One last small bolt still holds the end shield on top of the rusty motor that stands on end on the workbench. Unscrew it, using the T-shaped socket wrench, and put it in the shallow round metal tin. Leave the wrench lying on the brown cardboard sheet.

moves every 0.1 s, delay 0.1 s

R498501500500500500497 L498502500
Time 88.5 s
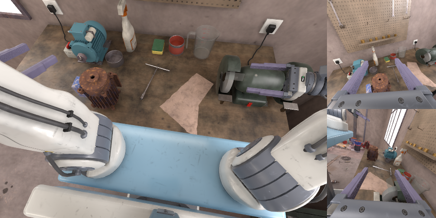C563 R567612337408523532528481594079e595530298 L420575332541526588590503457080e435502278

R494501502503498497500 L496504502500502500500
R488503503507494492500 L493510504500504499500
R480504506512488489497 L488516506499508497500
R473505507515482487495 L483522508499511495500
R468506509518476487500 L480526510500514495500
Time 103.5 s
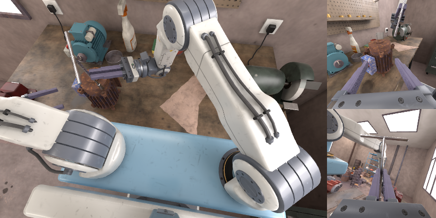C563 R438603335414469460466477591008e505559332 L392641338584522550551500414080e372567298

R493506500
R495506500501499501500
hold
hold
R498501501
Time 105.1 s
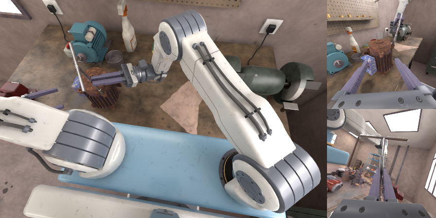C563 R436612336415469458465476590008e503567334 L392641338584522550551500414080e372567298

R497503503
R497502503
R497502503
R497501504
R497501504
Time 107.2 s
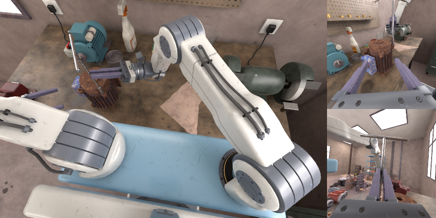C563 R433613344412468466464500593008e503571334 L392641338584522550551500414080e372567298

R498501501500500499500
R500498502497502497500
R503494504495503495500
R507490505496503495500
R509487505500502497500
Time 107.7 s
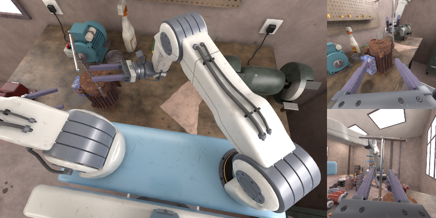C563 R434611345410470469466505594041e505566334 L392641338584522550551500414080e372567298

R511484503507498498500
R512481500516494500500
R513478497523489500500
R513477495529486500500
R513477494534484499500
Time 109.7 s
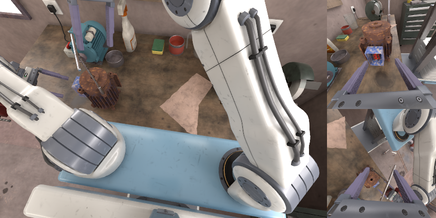C563 R449581342486593466436465431072e501528309 L387652359584555496494502400080e383584325

R468499508527474493500 L523525517
R468499508524476494504 L535528510499505503500
R470498507520481495500 L537526504
R472498506515485497500 L531522500
R474498505510491499500 L521517499
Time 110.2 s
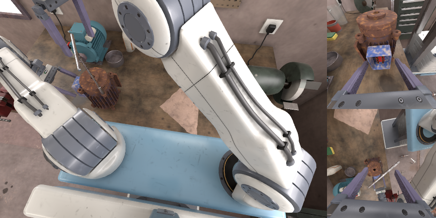C563 R438581344501600495460496408080e490534304 L400661362580559488485500401080e389580332

R477500503506494501500 L514513499
R483508503503495501500
R489517502501493501500 L502505501500500500460
R494527502500491500500 L499503501500500500460
R496531502500490500500 L498503502500500500460
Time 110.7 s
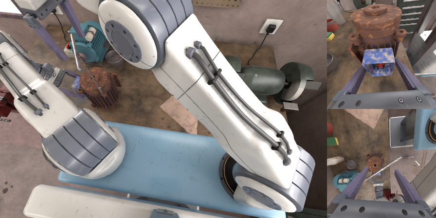C563 R433585344500600500469500405080e488535302 L404664362580559488485500401062e390579333

R497527501500491500500 L498502500500501500490
R497520502500493500500 L498502500500501500490
R497512502 L498502500500501500490
hold
hold
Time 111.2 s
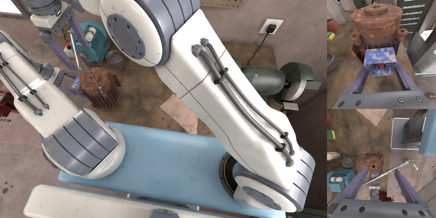C563 R434593344500600500478500402080e489533301 L404664361580559488485500401062e390579333

hold
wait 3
R496500502500493500500
R496500502500487500500
R496500502500481500500
R496500501500479500500
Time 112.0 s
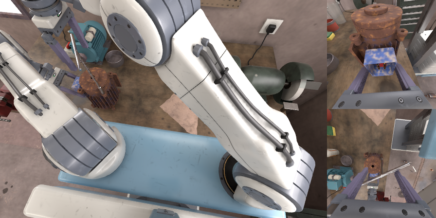C563 R434593344500600500492500400080e489533301 L404664361580559488485500401062e390579333

R496500501500479500500
R497500501500481500500
R497500502500483500500
R497501502500485500500 L498502500500502500500
R497502502500488499500 L498502500500503500500
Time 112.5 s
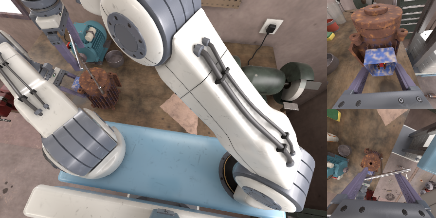C563 R434593344500600500515500401080e489533301 L404664361580559488485500401062e390579333

R496502502500489499500 L498502501500504500500
R496503502500490499500 L498502501500505500500
R496503501500489500500 L498502501500506500500
L498502501500507500500
hold
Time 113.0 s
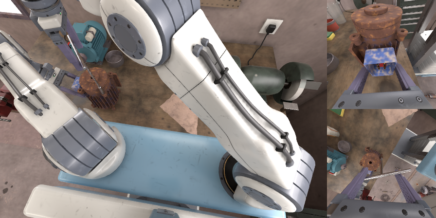C563 R434593344500600501522501402080e489533301 L404664362580559488485500401062e390579333

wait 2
R496505502499488499500 L498502501500508500500
R497506502499485499500 L498502501500510500500
R497508502500482499500 L498502502500511500500
R497509501500480499500 L498502502500512499500
R496509501500478499500 L497502503499513499500
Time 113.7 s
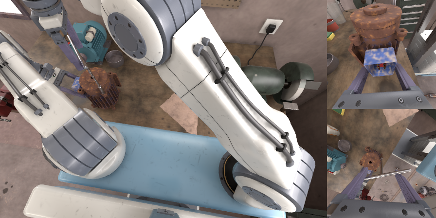C563 R434594344500600501525501403080e489533302 L404664361579559487484500401063e390579334

R496510501499476499500 L497503504
R495510500499474499500 L497503505499512500500
R495510500499473499500
R494510498
L497502509500509500490
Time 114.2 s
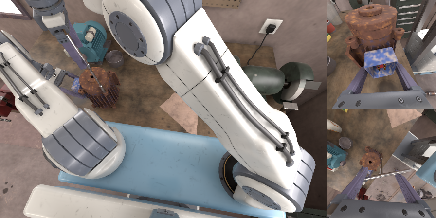C563 R434594346499600501533501406080e489533303 L404664360579559484480500402067e390579334

L497502510500508500490
L497502510499508500490
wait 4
R494510496499480499500 L497502512
R494510496499479499500 L497502514
R493510496499477499500 L498502516500507500500
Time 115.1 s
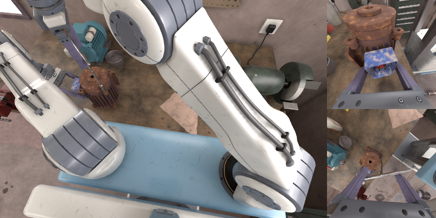C563 R434594346499600501534502406080e489533303 L404664360579559484480500402067e390579334

R493510495499475498500 L498502518
R493510494499474498500 L498502518500507500500
R494510494498473498500 L499502518
R494510494498475498500 L499502517499507500500
R494510493
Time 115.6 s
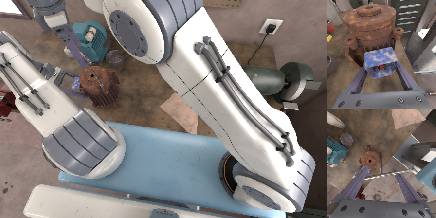C563 R434594347498600502541503409080e489533303 L404664362579559485481501402067e390580335

hold
hold
hold
hold
R495509493497477497500
R495509493497474497500
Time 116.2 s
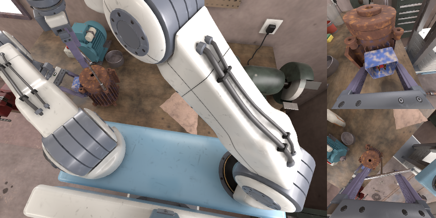C563 R434594347498600503542503409080e490533302 L404664362579559486481502402067e390580335

R495509493498472497500
R495510492498471497500
R495510492498471497500 L499502511
R495509493498471497500
R495509494498472497500
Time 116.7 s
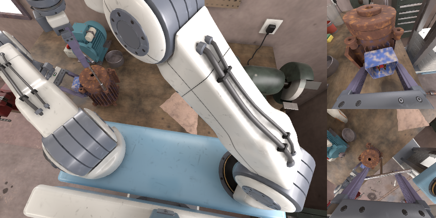C563 R434594346498600502553503415080e490533302 L404664362579559485480502402067e391580335

R495509494498472497500 L499502510
hold
hold
hold
hold
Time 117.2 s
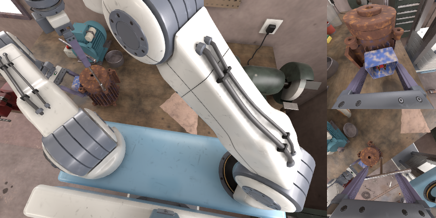C563 R434594346498600502562503422080e489533302 L404664363579559483477502403067e391582335

hold
hold
R497509498498484498500
R497508499498481498500 L498502505
R498508501498478498500 L498502504498501500500
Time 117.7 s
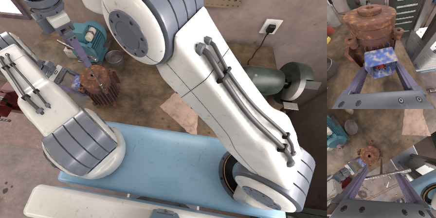C563 R434594345498600502570503428080e489533302 L404664363578559481476501403067e392582336

R497507502498477498500 L498502503498500500500
R497505503499477498500 L497502502
R497504504499477498500 L497503501499499500500
R497503505499476498500
R497502505499475499500 L497502500
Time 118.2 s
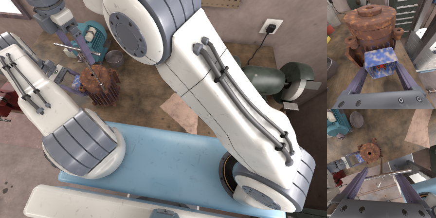C563 R434594347499600501586501449080e489535303 L404664363579559482477500403067e392582335

R497501505500474499500
R497500504500475499500 L498502500
R496500503500480499500
hold
R496500502
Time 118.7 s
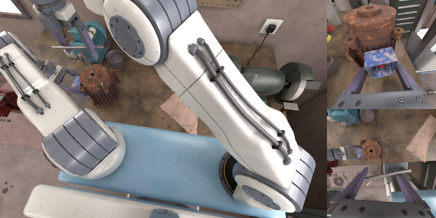C563 R435594348500600500596500472080e488536304 L404664363579559483479500402067e392582335

hold
hold
hold
R496500502500494500500 L498502500500502500513
R496499503500491500500
R496499504500489500500
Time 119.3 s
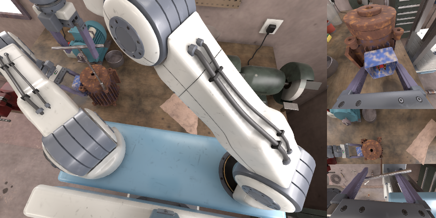C563 R435594348500600500597500476080e488536304 L404664363579559482478500402080e392581335

R496499504500489500500 L496502502
R496498504500489500500 L491498503
R495498504500488500500 L483493505500500500500
R495498503500488500500 L468484508500499500500
R495498503500488500500 L456477508500498500500
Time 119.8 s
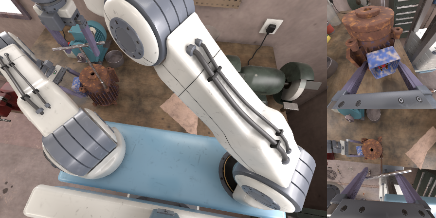C563 R435594349500600500599500488080e488537305 L402662363578559482477500403080e391583335

R495498502500488501500 L450474502501496499500
R495498502500488501500 L454476494501492497500
R495498501500487501500 L469481486501488493500
R495499501500486500500 L485486481501483490500
R495499501499485500500 L497489480502480488500
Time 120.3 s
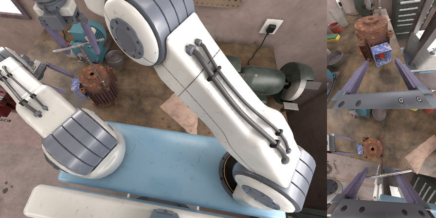C563 R435593349500600501600500502080e488537305 L388652361582556490487502401080e384587326

R495499501499485500490 L503490478502479487500
R495499501499485501500 L505490478502479487500
R495499502500484501476 L505491478502479488500
R495499502500482501500 L504491478502479488500
R495499501500481500480 L503491478502478488500
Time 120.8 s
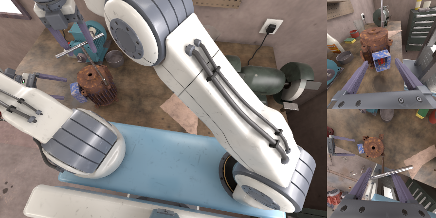C563 R435593349500600500597500523056e488537305 L390647351590540520520504402080e378574315

R495499501500480500500 L503491478502478488500
R496499501500480500478 L503491479501479488500
R496499502500480500500 L502492481501482489500
R496500501499480500490 L501494484501485491500
R496499501500481500492 L499497489501490494500
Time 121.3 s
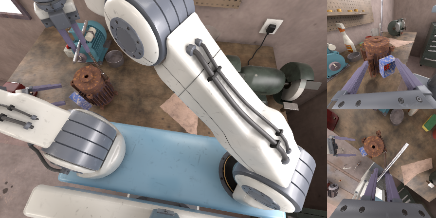C563 R435593349500600501590500545015e488537305 L392643343586526543544501410080e373569302

R497499502500485500493
R498500502500489499495
R498500502500494499495
hold
hold
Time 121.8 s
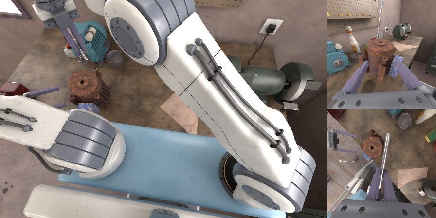C563 R434593349499600501582500558009e488537305 L392642341584523549550500414080e373568300

hold
R498500501499502499500
R499500500499505499500
R500501498499511499500
R501501497500515499500
R501501495500520499500
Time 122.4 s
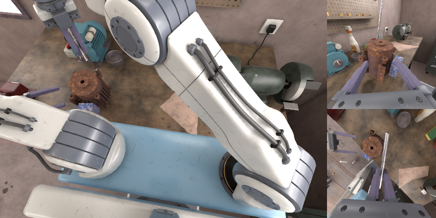C563 R435594349499600500585501552008e489536304 L392643341584523549550500413080e373568300

R500500495499523499500
R499500494499525499500
R498501494499525499500
R497501494500526500500
R496501495500526500500
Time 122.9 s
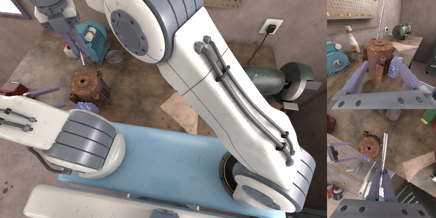C563 R436594346500600500597500523008e490533302 L392642341584523549550500413080e373568300

R496501495500526500500
R495500494499525500500
R494500495500524500500
R494500496500523500500
R494499497500520500500
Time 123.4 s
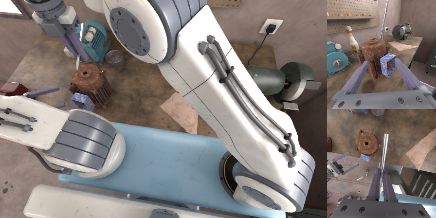C563 R435595343500600500599500488008e490532301 L392642341584523549550500413080e373568300

R494499498500517500500
hold
hold
R496499502501502500500
hold
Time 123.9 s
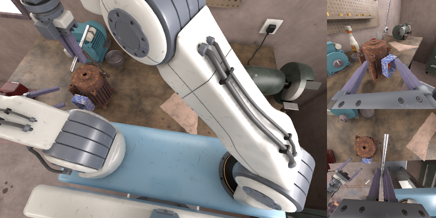C563 R434594342500600500596500471008e490532300 L392642341584523549550500413080e373568300

hold
hold
hold
R497500501
hold
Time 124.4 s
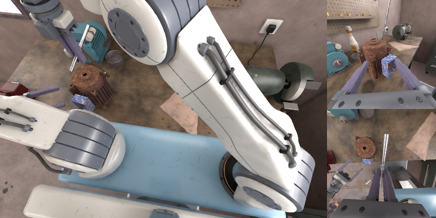C563 R434594342500600500595500470008e490531300 L392642341584523549550500413080e373568300

R498497502499503500500 L499503500499498500500
R499491503499507502500 L501504498498494502500
R500484504498514504500 L503506495496489503500
R502478505497519506500 L504509492494485505500
R502478505496523507500 L505510491492482506500
R501481505495526508500 L506511490491481507500
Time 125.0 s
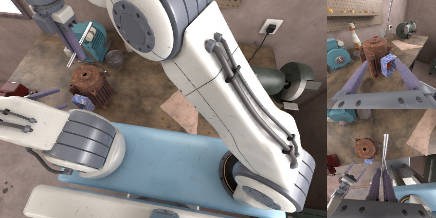C563 R436589343494600497588504453008e493528300 L394644339575530559563498422080e373561295

R499487504496527508500 L507511489491480507500
R498492504496527508500 L507512488491480507500
R498495503496527508500 L507512487491480507500
R499496504495528508500 L507512487490481507500
R500496503495528508500 L507511487490481507500
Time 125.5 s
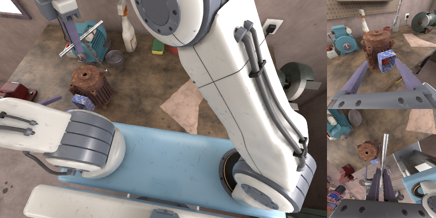C563 R436585344482598496566509426008e500522299 L397648335555543572580497441080e376550287

R500497503495528508500 L506511487491480507500
R502497503496527508500 L508512490491481506500
R503498503496527508500 L510515495492482506500
R504498502496527508500 L515520507493486505500
R505498502495528508500 L519526522
